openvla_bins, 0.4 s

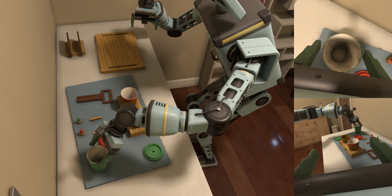R -14 -368 1354, -5 77 -63, -99 -11 -6, 110. L -190 212 1020, -58 73 37, -46 -66 59, 91. Base. Camera 1006, 5 -68 -73

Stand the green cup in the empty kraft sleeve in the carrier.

128 128 128 128 128 128 255 128 130 130 128 128 128 174 128 128 128
